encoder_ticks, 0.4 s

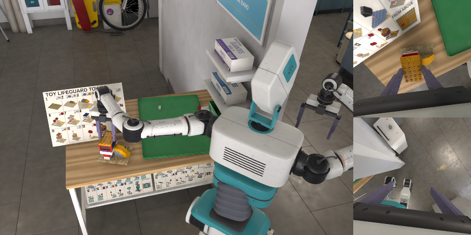R joints 107 42 -65 116 -61 115 -97, 330 -174 304, 0 0 -100, 0 -100 0, 128. L joints 85 143 -86 80 -90 96 -38, -92 710 122, -11 -4 -99, 42 -91 -1, 63. Torso joints 264. Base. Camera -912 -221 1246, 65 41 -64, 54 -84 2
3261,2531,1304,3365,1355,3358,941,128,3011,3670,1065,2953,1021,3142,1610,63,264,0,0,2048

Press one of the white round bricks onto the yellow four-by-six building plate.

3260,2532,1304,3366,1354,3357,941,128,3008,3670,1067,2952,1022,3144,1610,78,265,0,0,2048
